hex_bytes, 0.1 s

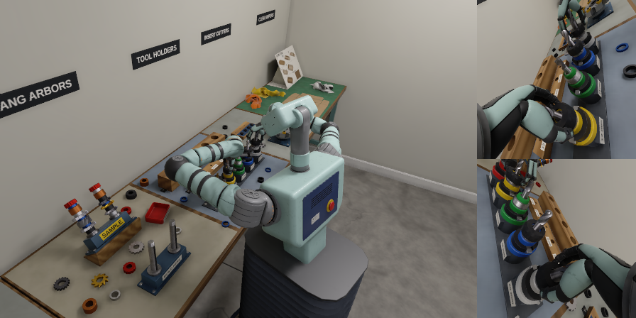R 143 873 1525, 1 100 0, -100 1 -6, 42, tips 12 12 105, 21 67 105, 6 67 105. L 3 873 1257, 0 100 -1, 31 -1 -95, 43, tips 13 -13 105, 20 -69 105, 5 -68 105. Base. Camera 1002, 3 55 84, 100 -6 0

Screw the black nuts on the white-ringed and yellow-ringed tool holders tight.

8008008008067FDA9EA9B8008008008008008008008008008008008007FB80CA6BA887FF7F27FF7FE80C7FF7FF80C801800800800
